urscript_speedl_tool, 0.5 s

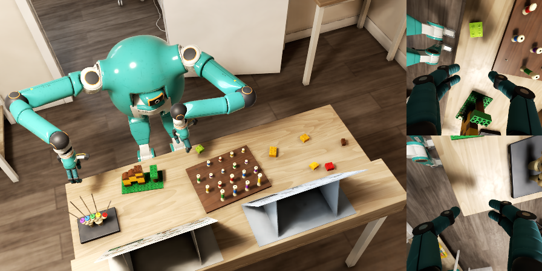R -632 1449 931, 0 100 -1, 9 -1 -100, 52, tips 0 -35 145, 12 34 146, -12 34 146. L -183 1494 1096, -1 100 0, 53 1 -85, 52, tips 0 35 146, 12 -34 147, -12 -34 147. Base. Camera 2362, -5 79 61, 100 6 0

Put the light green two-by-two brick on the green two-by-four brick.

speedl(in_tool([0.000, 0.000, 0.000, 0.00, 0.00, 0.00]), a=5) # right
rq_move(149) # right
set_thumb([0.000, 0.000, 0.000]) # right
set_index([0.000, 0.000, 0.000]) # right
set_middle([0.000, 0.000, 0.000]) # right
speedl(in_tool([0.141, 0.001, 0.076, -0.02, 0.00, -0.26]), a=5) # left
rq_move(150) # left
set_thumb([0.000, 0.000, 0.000]) # left
set_index([0.000, 0.000, 0.000]) # left
set_middle([0.000, 0.000, 0.000]) # left
set_base([0.000, 0.000, 0.000])
